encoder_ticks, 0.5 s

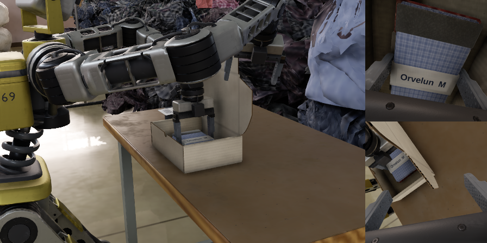R joints 105 49 -88 81 -60 83 -31, 513 -189 252, 8 50 -86, 92 -37 -13, 110. L joints 99 12 -111 90 100 -67 -15, 433 -7 42, 0 -7 -100, 100 1 0, 92. Torso joints 350. Base. Camera -71 -1190 483, 35 89 -29, 93 -38 -4
3242,2600,1043,2973,1364,2992,1698,110,3169,2185,786,3071,3186,1282,1876,92,350,0,0,2048

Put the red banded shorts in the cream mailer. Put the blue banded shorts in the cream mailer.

3243,2597,1044,2973,1362,2990,1694,75,3179,2190,796,3075,3194,1270,1875,104,350,0,0,2048
